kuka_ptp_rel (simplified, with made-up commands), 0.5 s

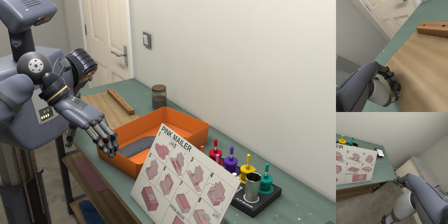R joints 89 54 -50 122 -99 100 -132, 459 -200 1321, 0 0 -100, 97 26 0, 96, tips 15 -12 123, 21 106 124, 4 106 125, -13 107 122, -28 104 102. L joints -42 10 118 66 26 -59 11, -371 655 916, 0 0 -100, 63 -77 0, 26, tips 15 -27 125, 24 -68 126, 7 -67 125, -10 -40 66, -22 -39 60. Torso joints 832. Base. Camera 982 -782 1783, -42 79 -44, 89 46 -2

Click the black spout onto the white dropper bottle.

R: PTP_REL {A1 0.04, A2 -0.05, A3 -0.01, A4 0.03, A5 0.00, A6 0.05, A7 0.06}
L: PTP_REL {A1 0.01, A2 0.08, A3 -0.03, A4 -0.30, A5 0.01, A6 0.22, A7 -0.07}
L: GRIP(5.7)
L: SET_thumb({thumb_x 0.8, thumb_y -7.9, thumb_z -1.5})
L: SET_index({index_x -0.6, index_y 7.9, index_z -0.7})
L: SET_middle({middle_x 0.0, middle_y 5.1, middle_z -0.6})
L: SET_little({little_x 0.9, little_y 0.1, little_z -1.0})
